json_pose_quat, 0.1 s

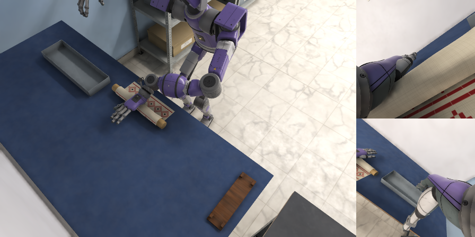R 392 -430 282, 0 0 -100, 100 0 0, 96, tips 15 -12 123, 21 106 124, 4 106 125, -13 107 122. L 662 -16 -17, 47 -5 -88, -88 8 -48, 30, tips 55 -104 74, 26 -144 97, 5 -153 102, -18 -145 97. Base. Camera 1110 643 1107, -44 -33 -83, -60 80 0
{"right": {"position": [0.392, -0.430, 0.282], "rotation": [0.000, 0.707, 0.707, 0.001], "gripper": 0.096, "thumb": [0.015, -0.012, 0.123], "index": [0.021, 0.106, 0.124], "middle": [0.004, 0.106, 0.125], "ring": [-0.013, 0.107, 0.122]}, "left": {"position": [0.662, -0.016, -0.017], "rotation": [0.163, -0.653, 0.716, -0.183], "gripper": 0.030, "thumb": [0.055, -0.104, 0.074], "index": [0.026, -0.144, 0.097], "middle": [0.005, -0.153, 0.102], "ring": [-0.018, -0.145, 0.097]}, "base": [0.000, 0.000, 0.000]}

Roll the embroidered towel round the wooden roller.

{"left": {"position": [0.625, -0.012, -0.018], "rotation": [0.163, -0.653, 0.716, -0.182], "ring": [-0.017, -0.144, 0.098]}}
